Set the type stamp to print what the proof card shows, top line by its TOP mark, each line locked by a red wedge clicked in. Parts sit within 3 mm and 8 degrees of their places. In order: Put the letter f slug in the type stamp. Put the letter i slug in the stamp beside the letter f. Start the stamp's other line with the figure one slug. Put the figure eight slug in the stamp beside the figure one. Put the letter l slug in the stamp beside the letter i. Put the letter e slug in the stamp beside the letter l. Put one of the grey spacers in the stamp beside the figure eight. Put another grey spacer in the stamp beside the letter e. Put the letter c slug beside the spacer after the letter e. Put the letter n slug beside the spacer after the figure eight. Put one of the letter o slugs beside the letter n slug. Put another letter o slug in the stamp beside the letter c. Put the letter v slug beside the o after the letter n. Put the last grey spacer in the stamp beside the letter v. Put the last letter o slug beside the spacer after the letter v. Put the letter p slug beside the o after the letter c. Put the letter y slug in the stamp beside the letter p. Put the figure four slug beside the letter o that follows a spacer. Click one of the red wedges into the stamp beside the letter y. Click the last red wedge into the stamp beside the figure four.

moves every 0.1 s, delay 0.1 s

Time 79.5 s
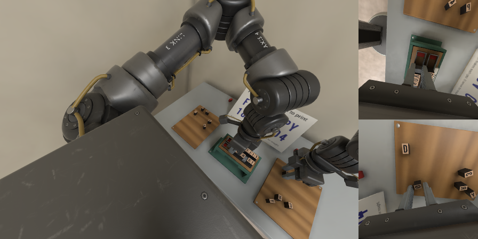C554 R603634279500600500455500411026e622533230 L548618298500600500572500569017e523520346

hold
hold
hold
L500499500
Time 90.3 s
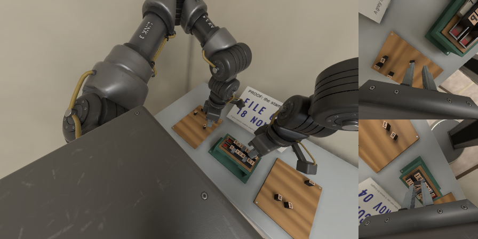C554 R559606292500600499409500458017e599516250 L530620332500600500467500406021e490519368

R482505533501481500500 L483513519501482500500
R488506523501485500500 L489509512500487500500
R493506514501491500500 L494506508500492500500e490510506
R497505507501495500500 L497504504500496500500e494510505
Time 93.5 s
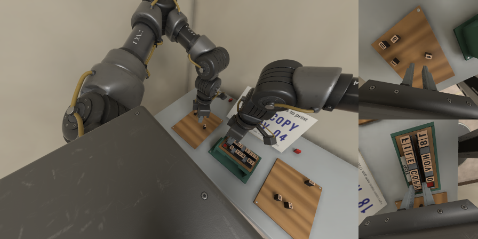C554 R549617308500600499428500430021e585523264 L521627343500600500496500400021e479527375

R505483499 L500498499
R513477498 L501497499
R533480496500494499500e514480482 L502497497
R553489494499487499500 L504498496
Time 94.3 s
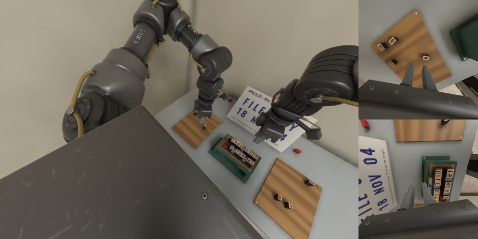C554 R571609305502600499444500417021e595515253 L523626341500600500496500400021e481526374

R565509493500463496500 L504502496
R565510494500462496500 L504502495
R565511495500462496500e521510484 L504502495
R565512495501462496500e526518482 L504502496
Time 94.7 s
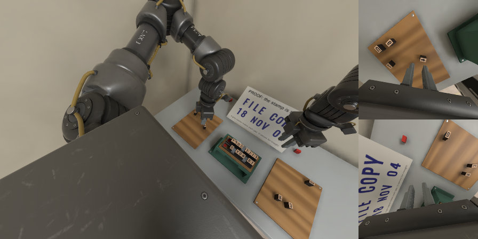C554 R597612302507600499490500400021e602515247 L524626339500600500496500400021e484527373

R563515495501462496500e529525480 L504502497
R558518496502463496500e527527481 L504502496
R540524499502465496500e522529486 L503502497
R520529503502469497500e516529492 L502503497
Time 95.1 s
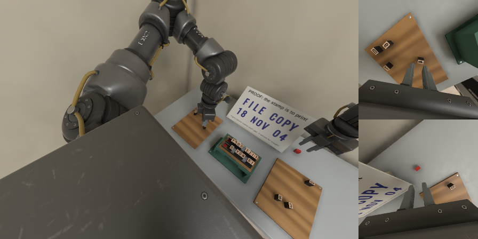C554 R626619300511599506547500412021e612523239 L526627338500600500496500400021e486527373

R506527505502476498500 L501502499500499500500
R501521504502483498500
R501513502501491499500 L500501500
R500507501500496499500
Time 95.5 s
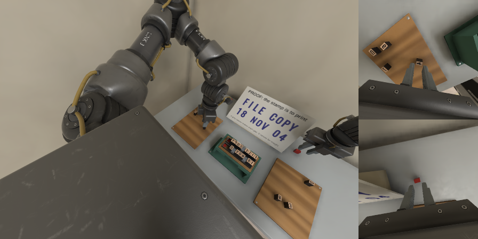C554 R631629301511599512575500434021e617533237 L527628337500600500497500400021e488528372

R500503501500498500500
hold
hold
hold
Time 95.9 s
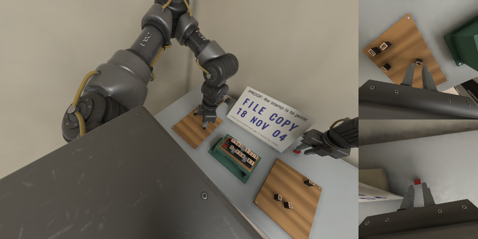C554 R631631301511599513578500437021e617534238 L527629337500600500497500400021e488528372

hold
L499504499501500500505
L499508499
L498511499500500501500
L499511500
L500510500
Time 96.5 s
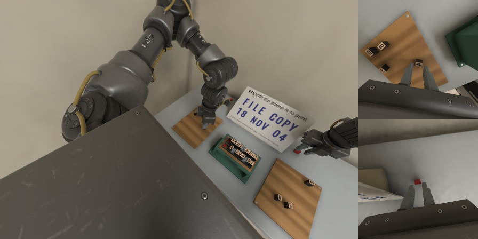C554 R631631301511599513578500437021e617534238 L526631337500600501497501400026e489530372

L500508499
L500504499
hold
L500500500
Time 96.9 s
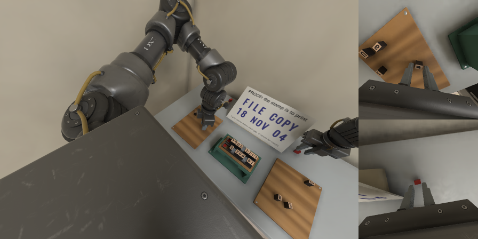C554 R631631301511599513578500437021e617534238 L526634336499600500497500400026e490533373

hold
hold
L500500500500500500474
hold
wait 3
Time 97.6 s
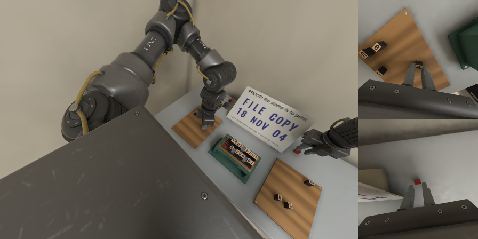C554 R631631301511599513578500437021e617534238 L526635337499600500497500400017e490533373

hold
L500498500
L500495500
L501486497
L503475493
L509465482500504500500
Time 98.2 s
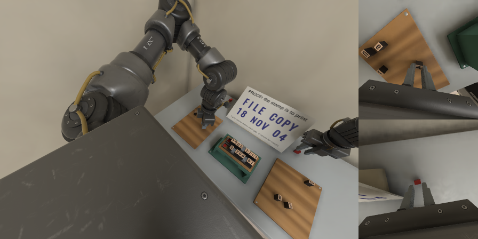C554 R631631301511599513578500437021e617534238 L526632336500600500497500400017e490532372

L517458467500511500500
L523459455500521500500e533463470
L526465449500530501500e539466464
L525473450500535501500e538474464
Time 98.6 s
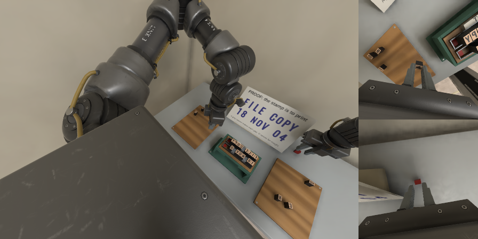C554 R631631301511599513578500437021e617534238 L531619327500600501488501401017e497519365

L521482456499536501500e533483468
L516490467499532500500
L512496476499524500500
L508500484499515499500
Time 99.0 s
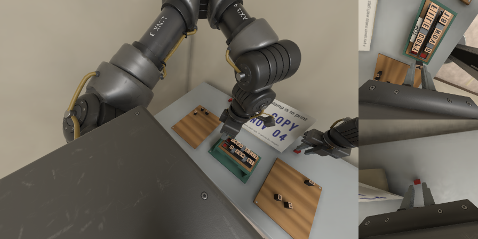C554 R631631302511599513578500437021e617534238 L541609307499600501439500421017e510511352

L505502491500508500500
L503502495500504500500
L501501498
hold
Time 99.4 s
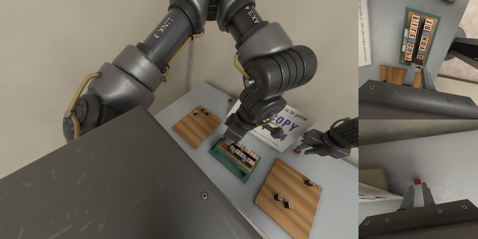C554 R631631301511599513578500437021e617534238 L543609303499600501428500430017e514511348

hold
L500500500
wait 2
R500504500501500500505 L500505500
R500507501 L500511501500499499500
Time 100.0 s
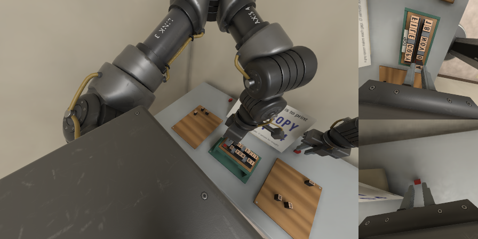C554 R631631301511599513578500437021e617534238 L543609302499600500428500431017e515511348

R500511501 L500514501
R501511502 L500514500
R500510501e502512501 L499512500
R500507501e503512499 L499510500
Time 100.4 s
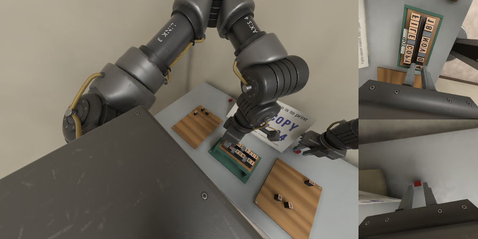C554 R631635302511599513578500437026e617537238 L543614303500600500429500430017e516515349

L501506499
L502503498
hold
hold
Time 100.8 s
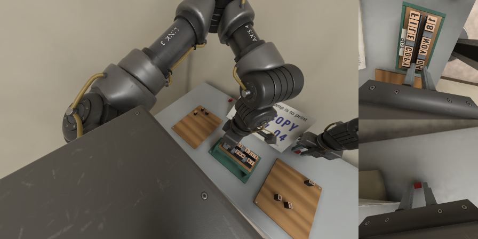C554 R632637302510599514578500437026e618540238 L544617302500600500429500430017e518517349

hold
R500500500500500500474 L500500500500500500510
L500500500500500500504
hold
hold
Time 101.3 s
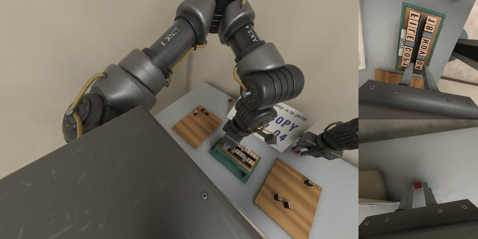C554 R632637302511599514578500437020e618540238 L544617302500600500429500430027e518517349

hold
hold
R500499499 L500498499
R499496499 L500495499
R498487498 L500488502
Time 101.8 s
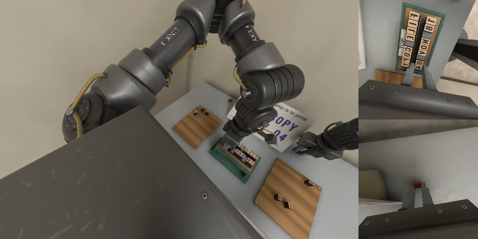C554 R632637302511599513578500437017e618540238 L544617302500600500429501430021e518517349

R496474497 L501478507
R488461497500503500500 L504475522499498500500
R476450498500509500500 L508481542498494498500e464491524
R464449499500517500500 L511491558496489496500e457502532
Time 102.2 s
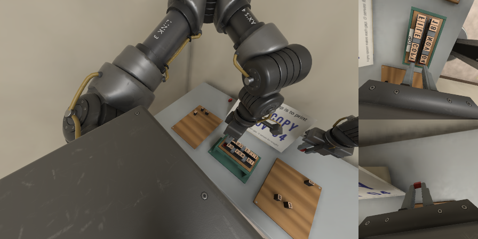C554 R628625301511598514576501435017e618533236 L545609308500600500430500429021e513513351

R453455502499525500500 L513498564495484494500
R444467504499531500500 L515504564495479492500
R438476506499535501500e468476528 L517507564495476491500
R436484507499537501500e459474533 L518511563495475490500
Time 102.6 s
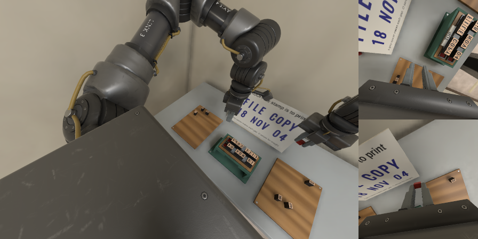C554 R612610301515598510553501415017e613522238 L550608329508599494445500416021e496516364

R433490507499538501500e452474536 L519513563496475489500
R432495508500538500500e452483535 L519517562497475488500
R432499508500538500500e452491534 L522520561499475488500
R433504508500538501500e453499533 L523524559500475488500
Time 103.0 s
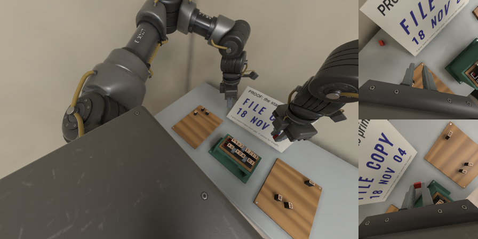C554 R583605305518598501498501400017e596512251 L559614358527596494481499402021e484526373

R436506508500538501500e458508531 L525526556500475488500
R441508507500536501500e466518529 L523527549501475488500
R449508506500534501500e473522524 L521526539502477489500
R462507504500528500500 L517522528503481491500
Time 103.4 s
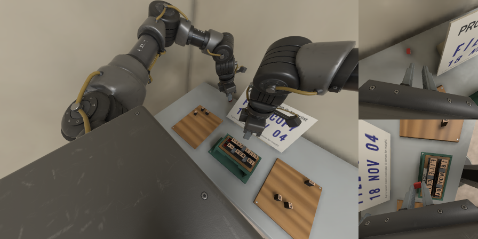C554 R558607308515599492450501413017e579515263 L568624379541591505514500401021e481537376

R474505502500520500500 L513517518502486493500
R483504501500512500500 L510511509502491495500
R490502501500507501500 L506506504501495497500
R495501500e500506503 L504503501
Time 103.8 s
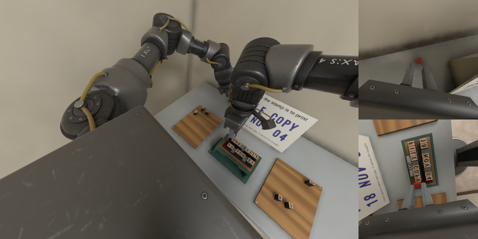C554 R548609309513599488429501429017e572520269 L572630386546587515531500405021e482545377

Re502504501 L502501500
hold
R500500500
L500500500
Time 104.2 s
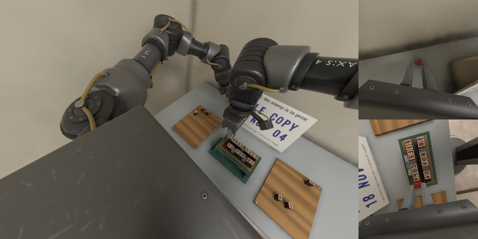C554 R547609309512599488428500430017e572522270 L572631387547587516532500405021e483546377

hold
hold
hold
R501505500500501500500 L502503499500499500500
R501511501 L503507499500498500500
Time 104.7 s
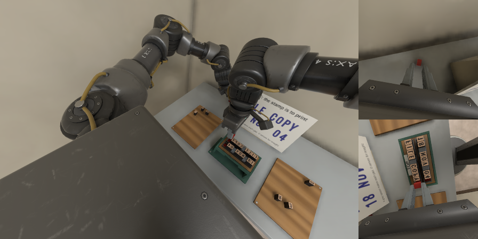C554 R547609310512599488428500430017e572522270 L572631387547587516532500405021e483546377

R501515501 L505510500
R500514501 L506510502
R500512500e502512503 L505509502
R500509499e503513503 L503507501
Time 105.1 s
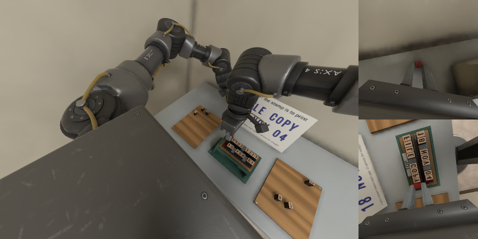C554 R547615310512599488428500431017e572525271 L575635387547587517534500406021e485548376

R500508499e503511502
R500507500e502509502
R500508500e501509502
R500509500e502510502
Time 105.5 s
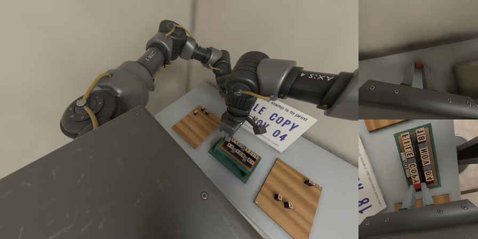C554 R548617310512599488428500431017e573529272 L575636387547587517534500406021e487550376

R500509500500500500500
R500508500 L501501501
R500504500
R500500500e501495498
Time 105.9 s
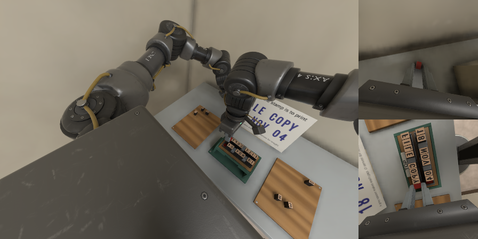C554 R548617310513598488428501431017e573530273 L575636387547587517534500406021e487550377

R500498500e500493498
R500496500e499491498
hold
hold
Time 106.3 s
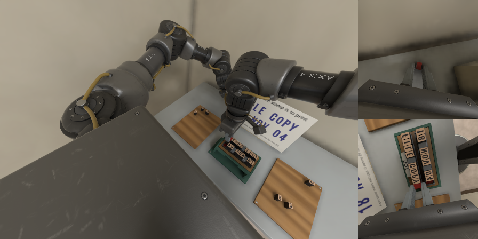C554 R547616310512599488428500431017e573528272 L575636387547587517534500406021e486550376

hold
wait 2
R501500499
R501502499
hold
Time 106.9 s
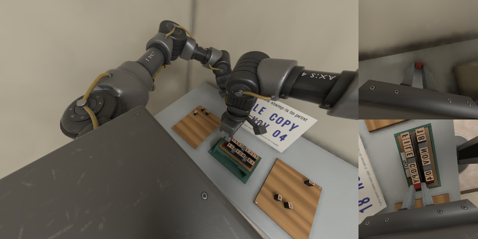C554 R548617310512599488428500431017e573528271 L575637387547587517534500406021e487550376

R500501500
hold
hold
R500500500
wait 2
R500500500500500500510 L500500499500500499479
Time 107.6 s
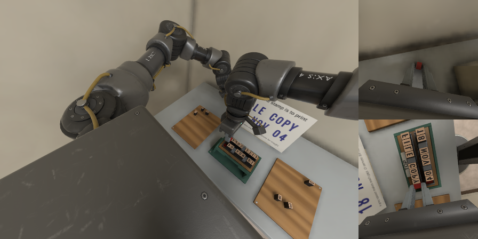C554 R548617310512599488428500431017e572528272 L575637387547587517534500406021e486550376

R500500500500500500504
hold
hold
L500500500
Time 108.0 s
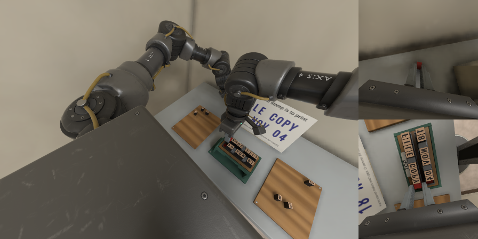C554 R548617310512598488428500431021e572528272 L575637387547586517534500406010e486550376

hold
R500498500 L500499500
R500496500
R501488499e499487496 L498497499
R502477497e499478493 L497494498
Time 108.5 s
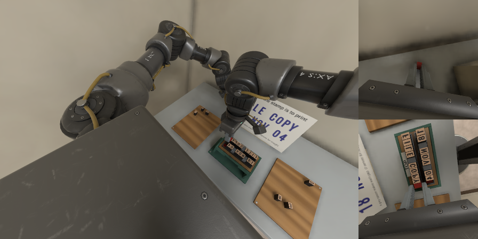C554 R547616310512599488428500431021e572528272 L575636387547587517534500406010e486550376

R509469489501500500500e508468485 L494490498
R519467476501500501500e521458473 L492488497
R530472463502500502500e531453462 L489489495
R535477456502500502500e538459456 L488491493
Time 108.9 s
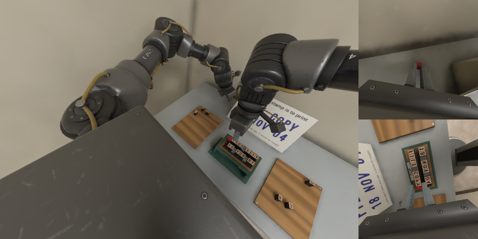C554 R551606306512599489428501431021e576516265 L573633386548586517534499406010e484548377

R537483453502500503500e545472453 L487493493
R536487453502500504500e548484452 L486495493
R537490453502500504500e548490449 L485497493
R537492453503500503500e545493446 L484498493500501501500
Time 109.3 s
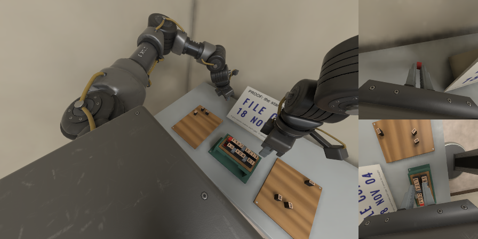C554 R565598288508599492428501431021e592503247 L568630384548586517534500406010e478545378

R537494453503500503500e542497444 L485499493
R536496454503500503500e538500442 L485500493
R533498458502500503500e532503445 L486502493
R528500465502500503500e525505452 L489503495
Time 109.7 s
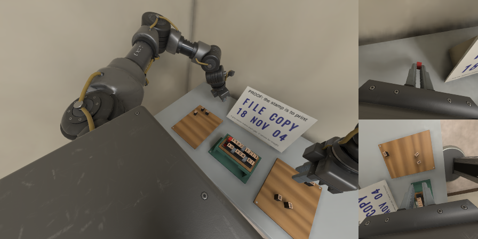C554 R580596269504600497428501431021e610501225 L562630381547587516533500406010e473545379

R521500474 L492503496
R515501482501500501500 L494502498
R509501488501500501500 L496505498
R505501493 L497509500
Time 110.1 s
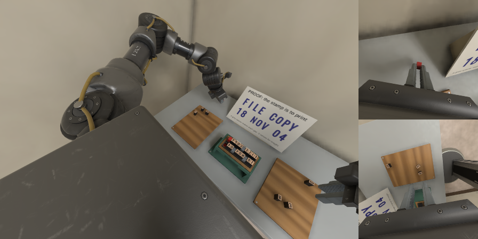C554 R589596258501600500428501431021e617503209 L558631379547587516533500406010e470545380

R503501496 L499512499
L499511500
L500510500
L500507500
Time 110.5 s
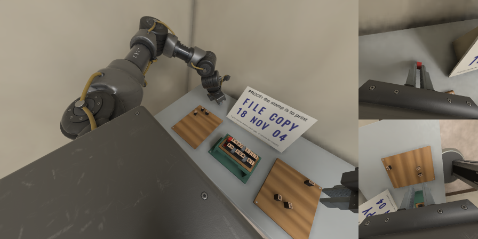C554 R590596256500600501428501431021e619504205 L557635379547587516533500406010e470548380

L500504500
hold
hold
L500501500500500500511
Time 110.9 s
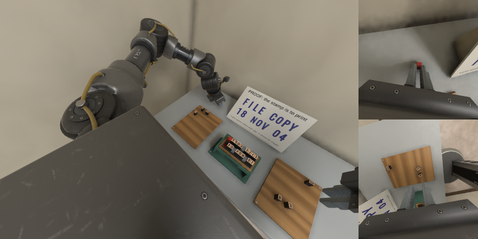C554 R590596256500600501428501431021e619504206 L557637379547587516533500406010e470549380

hold
hold
hold
hold
L500499500
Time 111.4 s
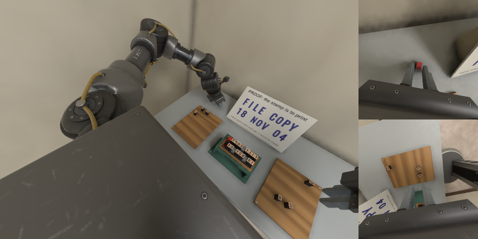C554 R590596256500600500428501431021e619504205 L557637379547587516533500406021e470549380

L500498500
L500497500
L500496500
L500494500
L500493500
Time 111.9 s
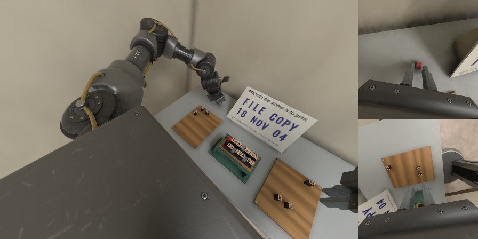C554 R590596256500600500428501431021e619504205 L557636379547587516533500406021e470549380

L500493500
L500494499
L500494499e501492499
L500494500e501492499
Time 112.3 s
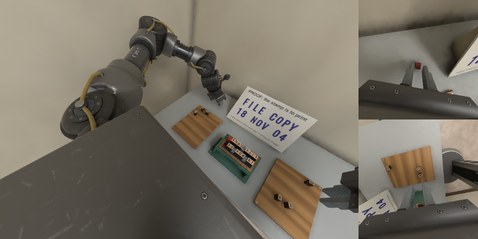C554 R590596256500600500428501431021e619504205 L557633379547587516533500406021e469547380

L500493500e499496500
L500493500500505501500e499496500
L500495499499512504500
L501497499499523508500
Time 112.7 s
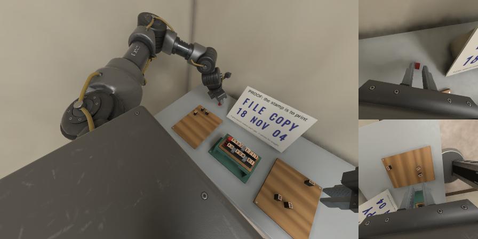C554 R590596256500600501428501431021e619504205 L557631379547587515531500405021e469545380

L502497498499534511500
L502499499500542514500
L501500499502547516500
L501500501506549516500
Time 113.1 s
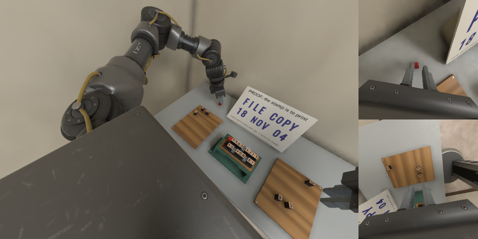C554 R590596256500600500428501431021e619504205 L558630379537593497489501401021e475541378

L500501502508551515500e553489481
L500501503510549513500e548496481
L500503503511545511500e538499483
L499503503510537508500
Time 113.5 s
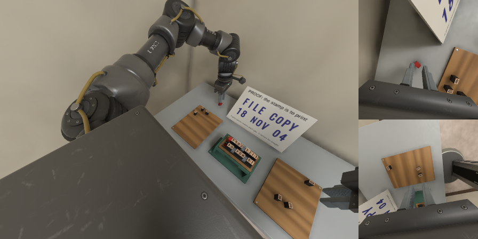C554 R590596256500600501428501431021e619504206 L558630380511599490429501430021e494536372

L499502503508527505500
L500500502506517503500
L500501500503509501500
L500500500502504501500
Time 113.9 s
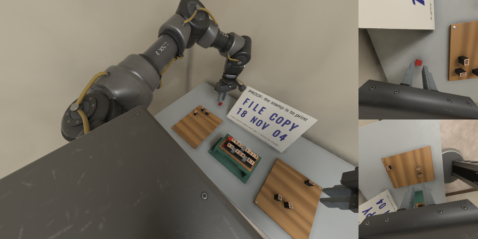C554 R590596256500600500428501431021e619504205 L558631380501600498408500462021e502534367

hold
hold
L500500500
hold
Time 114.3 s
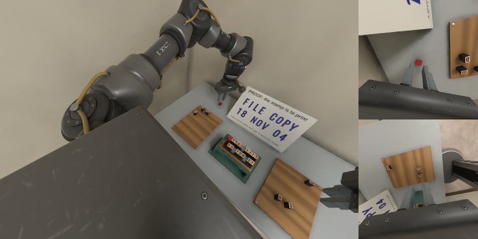C554 R590596256500600501428501431021e619504205 L558631381500600501405500467021e503534366

hold
L500504501499500500505
L499508501
L499511501
L500511501500501499500
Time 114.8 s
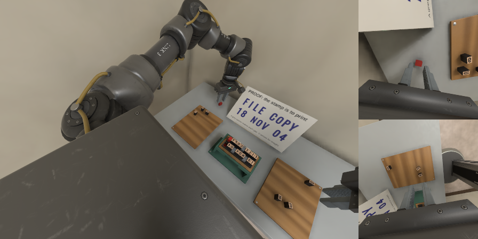C554 R590596256500600501428501431021e619504205 L558633381500600500405500467026e504535367

L500510501
L500508500
hold
hold
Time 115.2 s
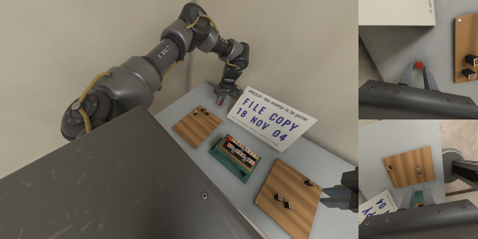C554 R590596256500600500428501431021e619504205 L558637381501600500405501468026e504538367

hold
L500500500500500500474
hold
hold
hold
